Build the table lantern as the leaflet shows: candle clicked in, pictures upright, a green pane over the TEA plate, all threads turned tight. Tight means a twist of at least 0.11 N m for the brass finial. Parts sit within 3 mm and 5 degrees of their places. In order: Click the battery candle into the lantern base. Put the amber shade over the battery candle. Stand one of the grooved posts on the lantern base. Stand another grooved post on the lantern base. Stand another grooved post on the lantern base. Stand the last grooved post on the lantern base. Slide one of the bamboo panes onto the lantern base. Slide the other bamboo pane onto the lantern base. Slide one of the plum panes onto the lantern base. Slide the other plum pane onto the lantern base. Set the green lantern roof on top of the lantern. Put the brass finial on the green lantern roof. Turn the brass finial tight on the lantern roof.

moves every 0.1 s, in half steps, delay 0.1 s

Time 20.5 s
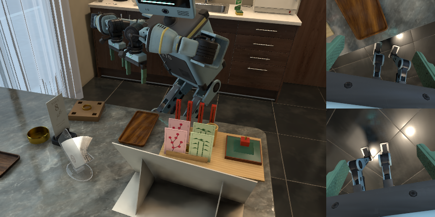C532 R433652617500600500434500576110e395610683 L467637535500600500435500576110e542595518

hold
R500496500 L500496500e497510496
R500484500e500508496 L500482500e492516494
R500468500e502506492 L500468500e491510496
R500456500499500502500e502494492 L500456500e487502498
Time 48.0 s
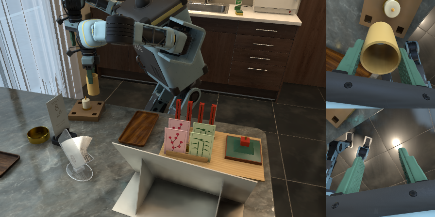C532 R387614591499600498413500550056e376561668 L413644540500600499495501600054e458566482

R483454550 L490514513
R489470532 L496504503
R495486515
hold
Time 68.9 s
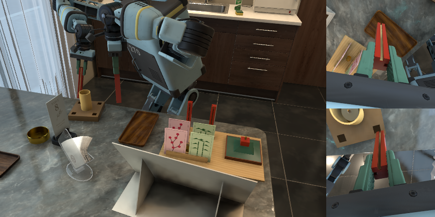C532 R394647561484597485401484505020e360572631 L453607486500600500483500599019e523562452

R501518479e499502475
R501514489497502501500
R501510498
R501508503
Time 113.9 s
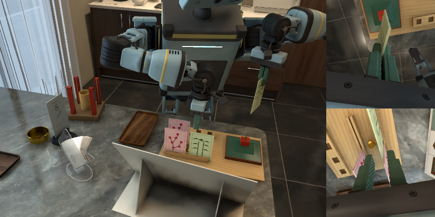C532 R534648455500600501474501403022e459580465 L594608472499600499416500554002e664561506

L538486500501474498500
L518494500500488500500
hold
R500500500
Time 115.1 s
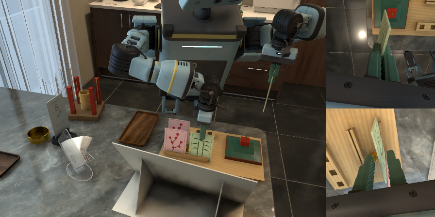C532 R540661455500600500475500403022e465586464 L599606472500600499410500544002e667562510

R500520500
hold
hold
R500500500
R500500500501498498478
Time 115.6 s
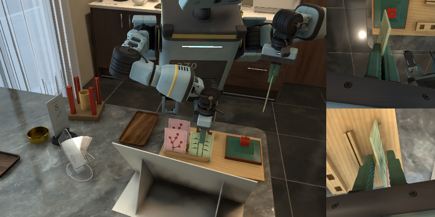C532 R540663455500600500475500403022e466588464 L599606472500600499410500544002e667562510

hold
R500500500500500500500
hold
R500496500
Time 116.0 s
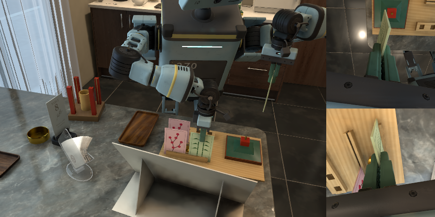C532 R540663455500600501476501403002e465588464 L599606472500600499410500544002e667562510

R500480500
R500456500
R500428500
R501406498e492446507
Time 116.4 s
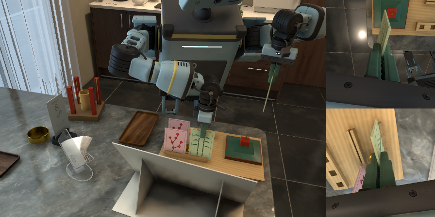C532 R540654455500600500476500403002e464583464 L599606472500600499410500544002e667562510

R501396498e493438510
R500392500
R500392500
R498390499
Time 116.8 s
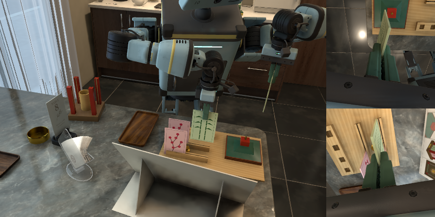C532 R540630455500600500476500403002e463571466 L599606472500600499410500544002e667562510

R491392500500504500500e494446517
R478398505500510500500e483442523
R443424513500522500500
R409454519500536500500
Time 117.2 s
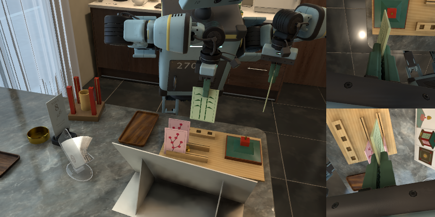C532 R534609456500600500468500405002e457560471 L600606472500600499410500544002e667562510

R385478523500546500500
R379494527502548501500e386502548
R376502528502548501500e388504560
R379502527502548501500
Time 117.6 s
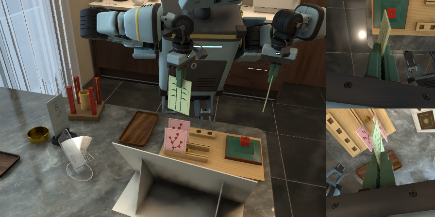C532 R508607461501600500437501422002e433560482 L599606472500600499410500544002e667562510

R389502525502546501500
R404502521499540502500
R429502515499530502500
R453502511502520501500
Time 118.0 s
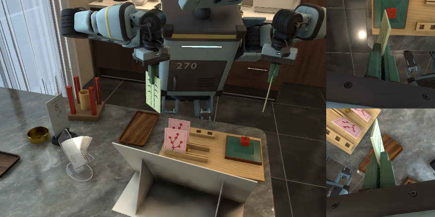C532 R487607466501600499417500444002e416564495 L599606473500600499410500544002e667562510

R476502504
hold
R500500500
hold
hold
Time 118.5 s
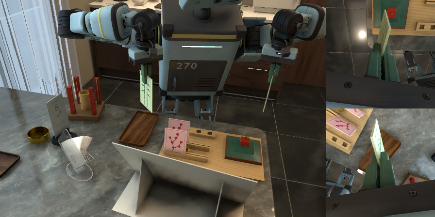C532 R484607466500600500415501447002e414566497 L599606472500600499410500544002e667562510

B500499496
B500497488
B500494478
B500491469
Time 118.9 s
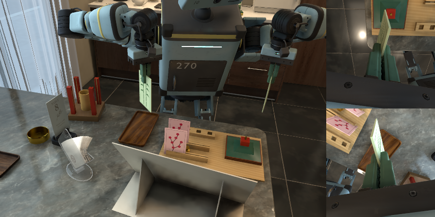C532 R481607468500600500414500449002e410566501 L597606471500600499411500546002e663562505

B500489461
B501487453
B501485446
B500483439
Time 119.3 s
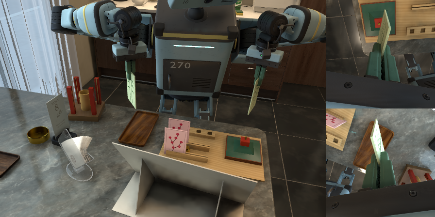C532 R464607475501600500408501460002e397566519 L579606464500600499418500557002e648562488

B500481433
B500480429
B500479426
B499478422
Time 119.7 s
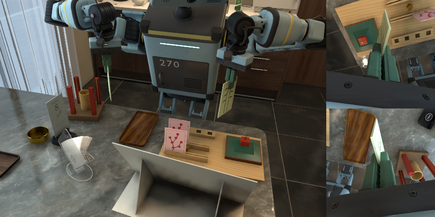C532 R439607492501600500402501480002e382566550 L549606458500600500431500573002e621562466

B499477420
B500477419
B500478420
B500478421
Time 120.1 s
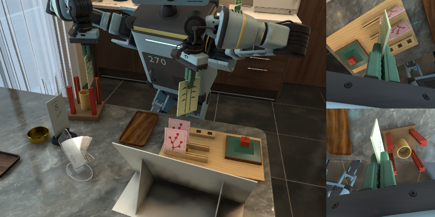C532 R414607519501600500400501505002e373566589 L512606459500600500451500587002e584562449

B499478423
B499479426
B500481430
B500482435
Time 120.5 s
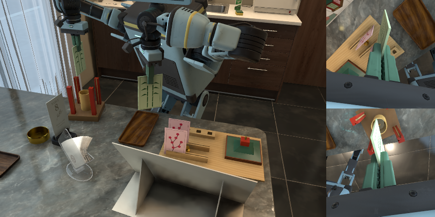C532 R398607549501600500404501528002e374566626 L479606468500600500473500596002e548562442

B500484441
B500486448
B500488456
B501490464
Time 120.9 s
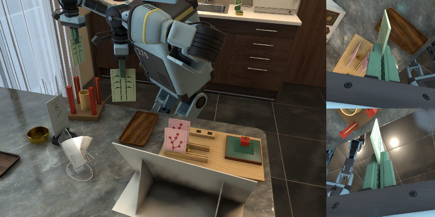C532 R390607573501600499410501544002e380566651 L457606479500600500490500599002e522562442

B501492472
B500494481
B500497490
hold
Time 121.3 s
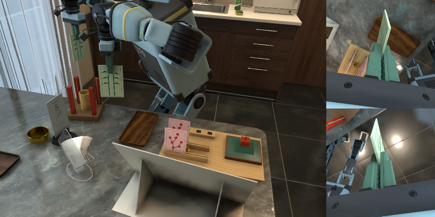C532 R388607584501600499414501551002e383566661 L447606485500600500497500600002e511562443

hold
hold
hold
hold
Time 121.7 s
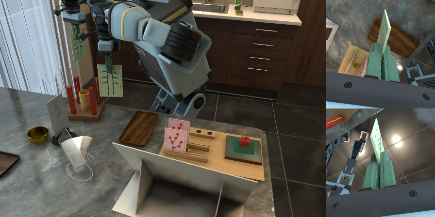C532 R388607584500600500414501551002e383566661 L447606485499600500497500600002e511562442

hold
hold
L485502513
L468504529500502500500
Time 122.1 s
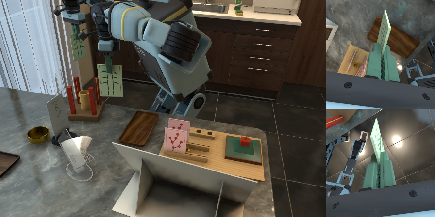C532 R388607584500600500414501551002e383566661 L447606485499600500497500600002e511562443

L449506547
L435508562500504500500
L427510569e409476539
L425510570502504501500e410478546
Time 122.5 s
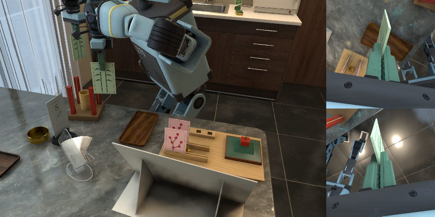C532 R388607584500600500414500551002e383566661 L435608497500600500500500600002e492557449

L425510570e410486550
L424510572499504502500e412490555
L422510571499504502500e414496561
L425510570500504500500e419502563
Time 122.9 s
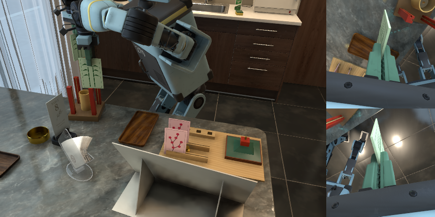C532 R388607584500600500414500551002e383565661 L421610510500600500502500600002e477555458

L427510569502504501500e427504565
L433514561
L453522542499502502500
L474526523
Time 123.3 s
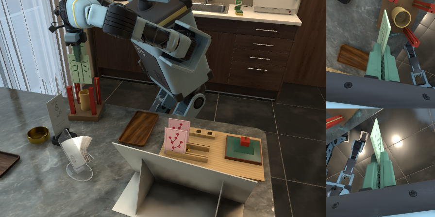C532 R388607584500600500414501551002e383566661 L404613527501600500505500600002e459557474

L489518508
hold
hold
hold
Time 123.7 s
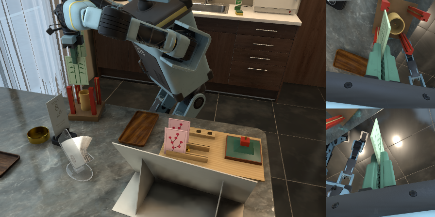C532 R388607584500600500414501551002e383566661 L401616529500600500505500600002e457558475

L500508500
L500514500
L500514500
L500512500502500501500
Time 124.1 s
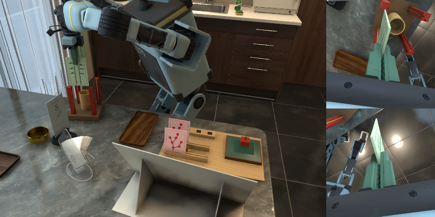C532 R388607584500600500414501551002e383566661 L401618529500600500505500600002e457559475

L500510500
L501510498
L500510500
L500510500
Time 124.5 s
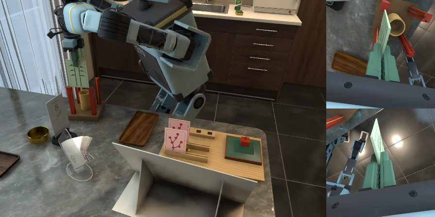C532 R388607584500600500414501551002e383566661 L401621529500600501505499600002e457560474

L500506500
hold
hold
hold
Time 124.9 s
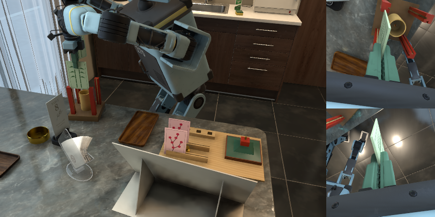C532 R388607584500600500414501551002e383566661 L401622529500600500505500600002e457561474

hold
L500520500
L500544500e494514499
L500568500e490526498
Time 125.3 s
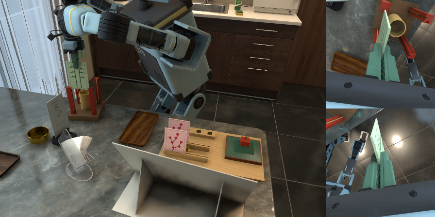C532 R388607584500600500414501551002e383566661 L401625529500600501505499600002e456562474

L500580500e487532498
L500586500
L500584500
L502582501
